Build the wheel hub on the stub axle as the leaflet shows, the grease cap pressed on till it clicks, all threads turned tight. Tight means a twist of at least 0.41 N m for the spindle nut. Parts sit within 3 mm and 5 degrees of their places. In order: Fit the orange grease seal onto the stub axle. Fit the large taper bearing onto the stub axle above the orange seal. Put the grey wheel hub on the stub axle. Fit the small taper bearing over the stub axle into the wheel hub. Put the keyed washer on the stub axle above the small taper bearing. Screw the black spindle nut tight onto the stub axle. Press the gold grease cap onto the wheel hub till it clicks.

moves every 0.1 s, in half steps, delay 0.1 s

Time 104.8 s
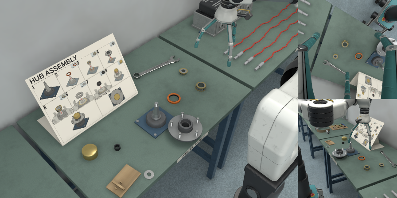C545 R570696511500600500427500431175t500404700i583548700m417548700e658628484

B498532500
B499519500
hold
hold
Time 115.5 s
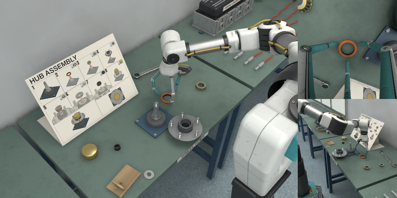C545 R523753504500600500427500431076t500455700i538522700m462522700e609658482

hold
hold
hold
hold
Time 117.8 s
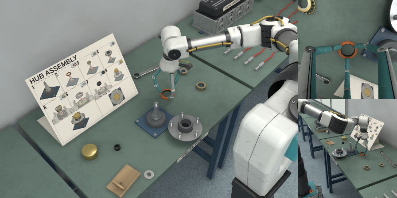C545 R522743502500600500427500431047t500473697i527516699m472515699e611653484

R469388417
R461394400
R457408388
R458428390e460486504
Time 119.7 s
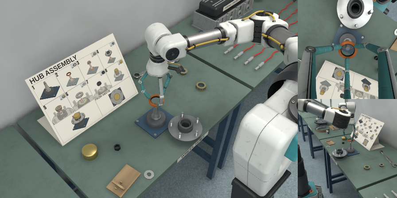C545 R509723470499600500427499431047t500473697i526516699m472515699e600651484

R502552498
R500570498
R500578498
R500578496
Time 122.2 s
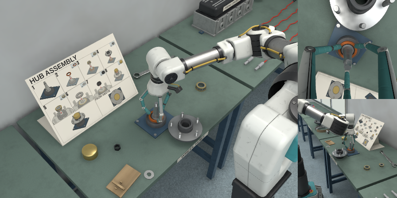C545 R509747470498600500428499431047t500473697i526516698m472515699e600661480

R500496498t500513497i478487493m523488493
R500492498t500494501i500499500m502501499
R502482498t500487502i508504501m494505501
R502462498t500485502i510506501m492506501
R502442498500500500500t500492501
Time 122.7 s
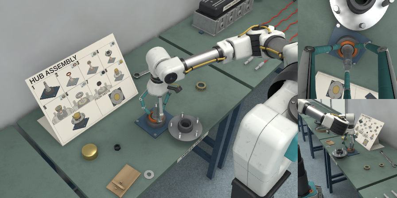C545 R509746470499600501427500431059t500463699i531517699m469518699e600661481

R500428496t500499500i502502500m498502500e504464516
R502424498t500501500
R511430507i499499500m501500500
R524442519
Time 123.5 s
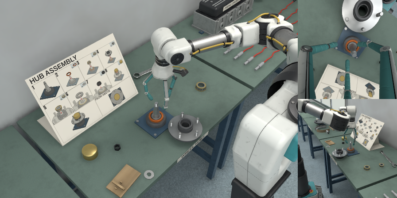C545 R517729477499600501427500431068t500459699i535520699m465521700e611651485

R608506605
R613514608
R613522608
R613526608e585474487
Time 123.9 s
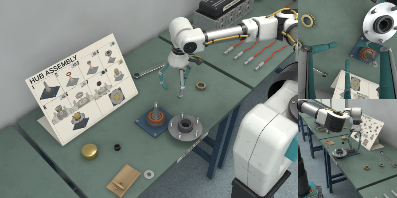C545 R534730494499600500428500431068t500459699i535520699m465521700e627647484

R608530605e575474486
R606536601
R594538590
R581540578
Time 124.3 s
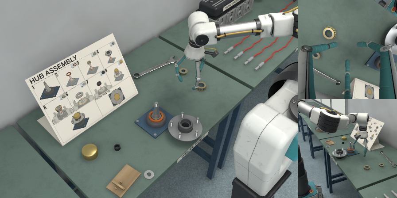C545 R551736511499600500428499431068t500459699i535520699m465521700e638643481

R563538561
R547538545500500498500
R529532527
R516524514
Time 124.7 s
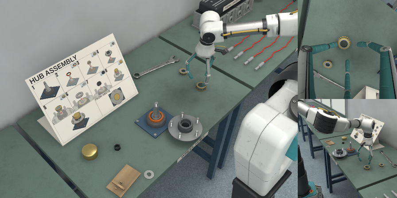C545 R562742522500600500427500431068t500459699i535520699m465520700e640644480

R506514503
hold
hold
hold
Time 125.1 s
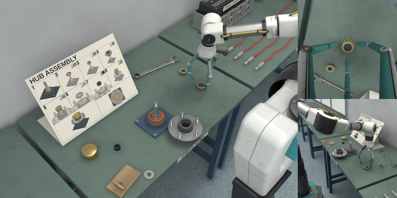C545 R563745523500600500428500431068t500459699i535520699m465521700e640645480

hold
R500510498
R500522498
R500540498
R500548498
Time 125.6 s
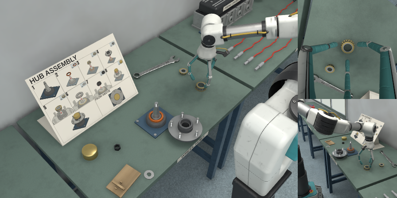C545 R563748523500600500428500431068t500459699i535520699m465521700e639646480

R500544498
R500532496
R502518498
hold
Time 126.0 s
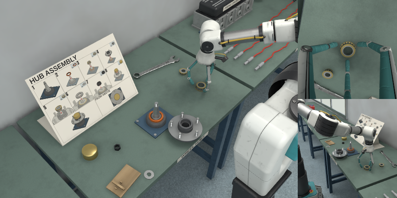C545 R563755523500600500428500431068t500459699i535520699m465521700e638649480

hold
hold
hold
Rt500505500i496498500m504497500
hold
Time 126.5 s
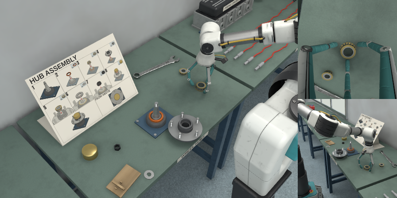C545 R563755523500600500428500431063t500462699i533519699m467519700e637649480

Rt500505500i496498500m504497500
Rt500505500i496498500m504497500
Rt500505500i496498500m505498500
Rt500505500i496497500m505498500
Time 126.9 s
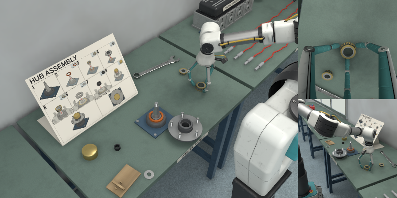C545 R563755523500600500428500431052t500468699i529517699m472516700e637649480

Rt500505500i496497500m505498500
Rt500505500i500499500m500499500
Rt500505500i500501500
Rt500504499i493497498m507496498
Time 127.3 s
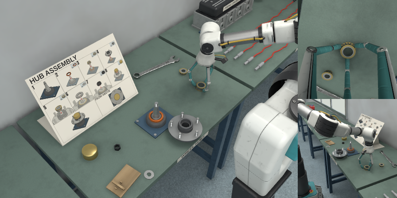C545 R563755523500600500428500431048t500474700i528516700m472516700e637649480

Rt500510497i483490495m518490495
Rt500516495i474485492m527485491
R498492496t500517495i474486492m527486491
R497484494t500517495
R489472487
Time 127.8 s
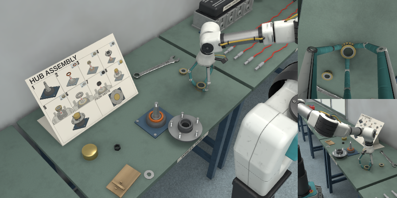C545 R563755523500600500428500431043t500475699i526514699m474514699e638649480

R479456476m527486491
R461444460
R445432442e491482509
R427426426
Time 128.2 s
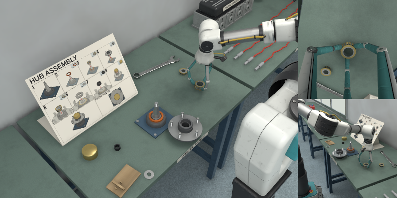C545 R559749520500600500427500431043t500475699i526514699m474514699e638647481

R414422411
R405424404
R398426399500500500500i474487492m528487491
R398430397
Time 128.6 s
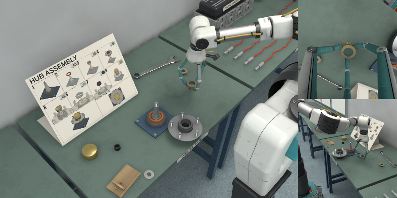C545 R546737506500600500427500431043t500475698i526514699m475515699e631646483

R396434395
R396438393e417506513
R396444393e409504512
R400452398i473488491
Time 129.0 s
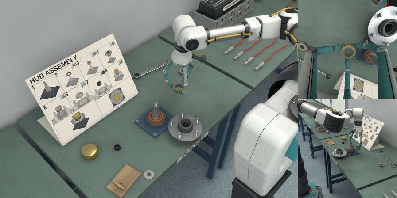C545 R529727490500600500427500431043t500475698i526515699m475515699e618648485

R407462406
R421474418
R434488431
R452500449
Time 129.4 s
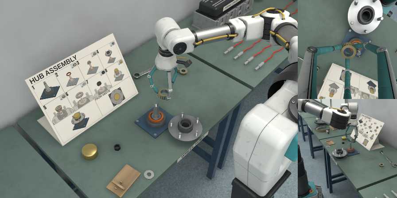C545 R514722475500600500427500431043t500476698i526515699m475515699e604649485

R470510467
R486512481t500515496m528488491
hold
hold
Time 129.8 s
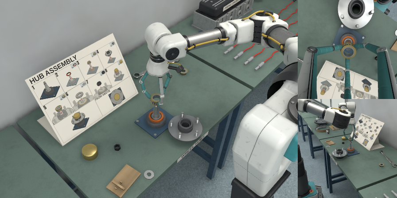C545 R509723470500600500427500431043t500476698i526515699m475515699e600651484

hold
hold
R500502498500500502500i473489492
R502510500498500504500
R502522500
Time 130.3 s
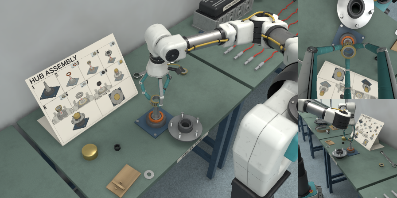C545 R509724470499600500427499431043t500476698i526515699m475515699e600652484

R502534500
R500548498
R500560496
R500562498
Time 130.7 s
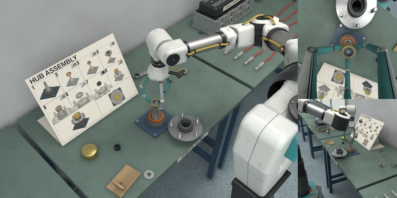C545 R509733471498600499427498431043t500476698i526515699m475515699e601655483

R500558496
R500550498i472488491m528489491
R500542496
R500534496
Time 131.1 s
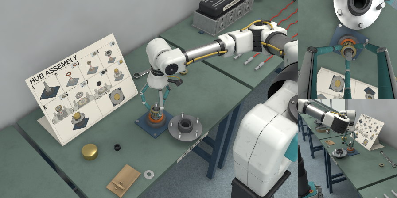C545 R509741471498600499427498431043t500476698i526515699m475516699e601659482

R500530498i473489492e500506496
R500530496
R500530498
R500528496
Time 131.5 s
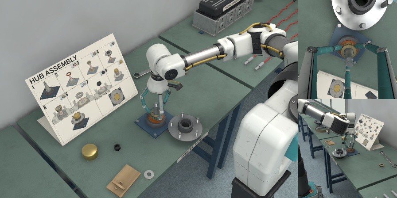C545 R509746471498600499427498431044t500476698i526515699m475516699e601660481

R500524496
R500524496i471490492
Rt500516495i474486492m524484492
hold
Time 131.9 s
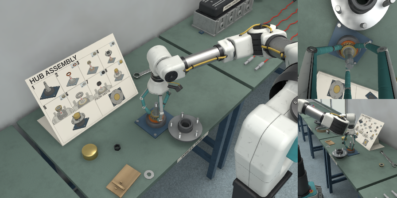C545 R509746471498600499428498431044t500475698i527514698m475515699e600660481

hold
R502514498
R502506498
R502502498
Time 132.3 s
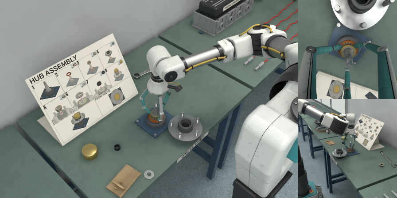C545 R509746471498600499428498431044t500474698i527514698m475514699e600660481

R502498498
hold
hold
hold
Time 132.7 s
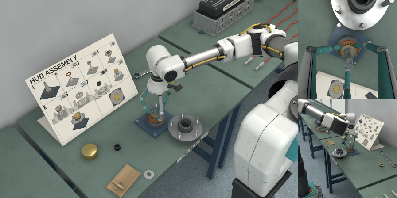C545 R509746471498600499428498431043t500474698i527514698m475514699e600660481

R502498498t500509498i487493497m513493497
R502494498t500499500i500500501m501500500
R502490498i501500500m499500500
R502482498t500499500i501501500m499500500
R502464498t500498500i501501500m499501500
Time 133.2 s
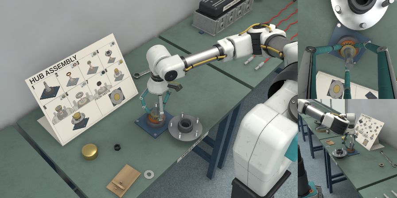C545 R509745471498600499428498431047t500473698i529515699m473515699e601660481

R502444498500502500500t500497500i502501500m498501500
R502418498t500490501i507505500m493505500
R504398496500504498500t500487501i509506500m490506500
R517388488502504498500t500489501i506505500
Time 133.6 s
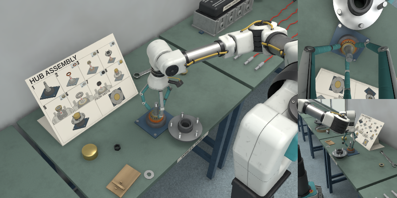C545 R510736471498600499427498432060t500465699i533518699m469518699e602656483

R534390478502504498500
R559412465502504498500
R579440453500504498500e568468511
R596480443500504498500
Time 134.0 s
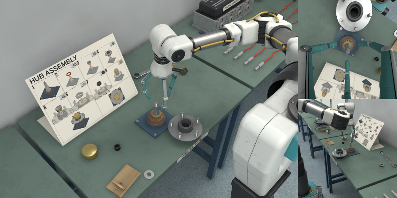C545 R517719467499600500425499434073t500457699i537521699m463521699e607650485

R604514438500504498500
R598540441500504498500
R583554449500504498500
R560558459500504498500
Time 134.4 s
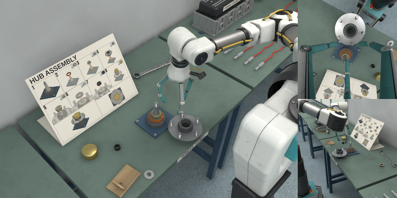C545 R531722459499600500424500435073t500457699i537521699m463521699e620650484

R539554472500504498500
R522542481
R511530491500502500500
R506518495500502500500
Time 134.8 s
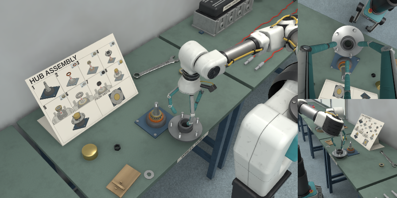C545 R538731455500600500423500437073t500457699i537521699m463521699e624654482

hold
hold
R500498496
hold
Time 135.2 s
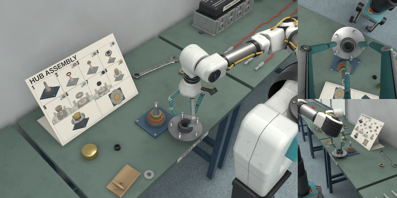C545 R538733454500600500422500437073t500457699i537521699m463521699e625654482

hold
R500506496
R500516498
R502534498
R502548496
R500552496
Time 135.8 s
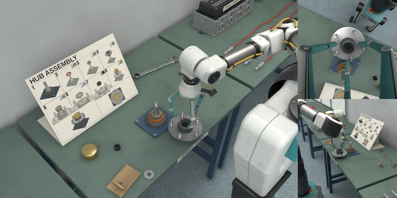C545 R538736454500600500422500437073t500457699i537521699m463521699e625656481

R500550498
R500538498
R500526498
hold
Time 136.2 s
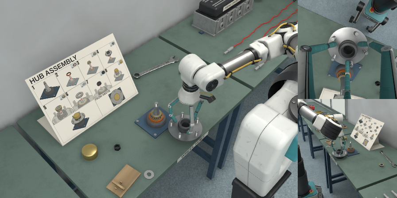C545 R538744454500600500422500437073t500457699i537521699m463521699e625659480

R500504496
hold
hold
hold
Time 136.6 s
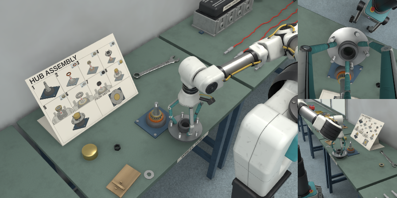C545 R538745454500600500422500437073t500457699i537521699m463521699e625659480

Rt500505500i496498500m504498500
hold
Rt500505500m504498500
Rt500505500i496498500m504498500
Rt500505500m504498500
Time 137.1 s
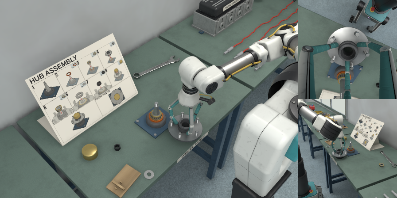C545 R538745454500600500422500437062t500464699i533519699m467519699e625659480

Rt500505500i496498500m504498500
Rt500501500i499499500m501499500
Rt500517496i479487495m521487494
Rt500533489i458476484m542476483
Rt500545482i445468473m555468472
R500494496t500544483i445468473m554468473
R500488496t500542484
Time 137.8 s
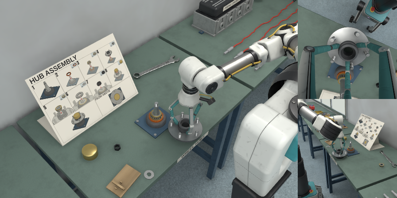C545 R538745455500600500422500437054t500469698i531519699m471518699e625659480

R500476496500502500500
R500458496500508500500
R498436496502516500500
R496412498502524500500
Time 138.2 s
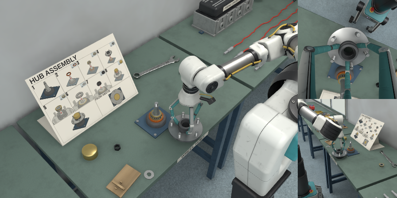C545 R539743454500600499421500439054t500469698i530519699m471517699e625658480

R488398503502530500500e496460517
R473374511500532500500e482456520
R456372521500534500500e466456522
R439376529500534502500e450458522
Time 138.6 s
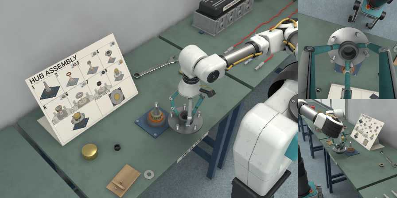C545 R536729456500600500412500452054t500469698i530519699m471517699e622653483

R426392536500534500500e438464521
R414406542500532500500e428468518
R408422544500534500500e423476513
R408440544500534500500e422484507
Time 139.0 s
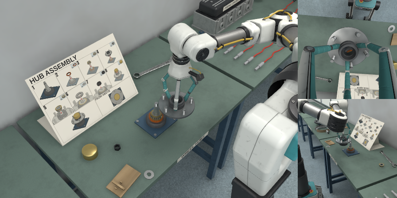C545 R525713462500600500405500469054t500469698i530520699m471517699e610649485

R418464539502532502500e432492502
R433486534502530502500e450496500
R452502523502524502500e468504498
R473508511500518502500e484504498
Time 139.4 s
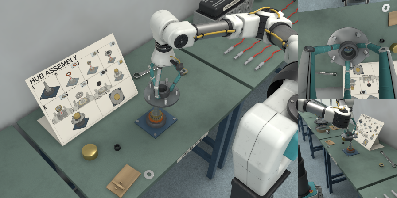C545 R512710469500600500401500486054t500469698i530520699m471517699e600648485

R488506503500512502500e496504498
Re502502500
hold
hold
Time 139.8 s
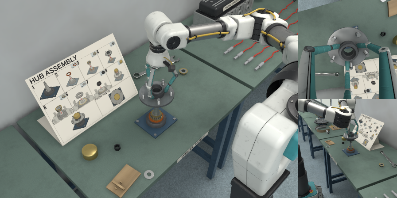C545 R509713470500600500400500493054t500469698i530520699m471517699e599649485

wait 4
R501486494
hold
hold
hold
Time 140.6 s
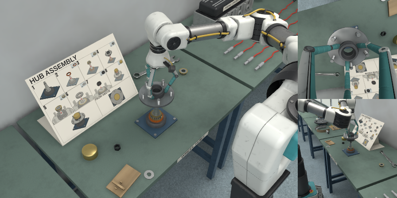C545 R509713470500600500400500493054t500469698i530520699m471517699e599649485

hold
R502490498500496502500
R502496498500492502500
R502508498
R502518496t500542484i447466473m554470473
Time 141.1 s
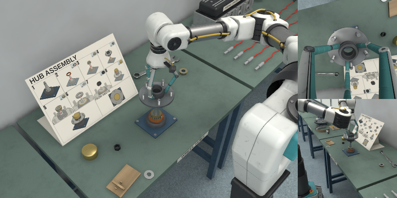C545 R509714470499600500400499490054t500469698i530520699m471517699e600650485

R502528496
R502534496
R500540496
R500544496
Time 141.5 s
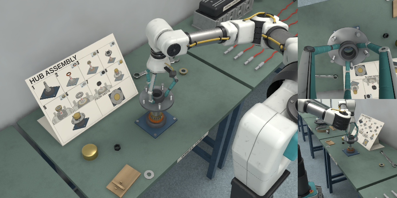C545 R510722470499600500401499490054t500470698i531519699m471518699e601653484

R500546496
R502544496
R501540494
R502532496i446467473m553468473e506512495
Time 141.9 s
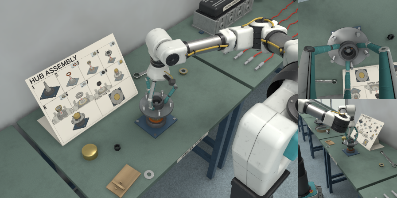C545 R510730470499600500401499490054t500470698i530519699m471518699e601657482

R500524496e504508496
R500516496e504506498
R500508496e504504498
R500504496e504502500
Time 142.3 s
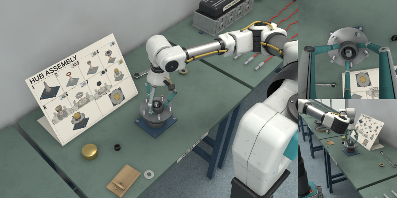C545 R509736470499600500401499490054t500470698i530520699m471517699e601659481

R502500496e504500500
Re504500500
R502492496
hold
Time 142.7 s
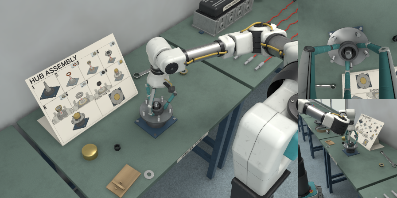C545 R509737470499600500401499490054t500470698i530520699m471517699e601660481

hold
R502498496t500532489i459473483m543476483
R502496496t500511498i485490497m515491497
R502490496t500499500i501500500m499500500
R502482496t500499500i501501500m499500500
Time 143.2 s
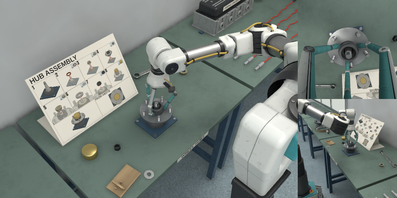C545 R509737470499600500401499490057t500468698i531520699m469518700e601660481

R502462498t500499500i501501500m499500500
R502444496t500499500i501501500m499501500
R502428496t500494500i504502500m496502500e502466514
R502426498t500492501i504501500e502462516
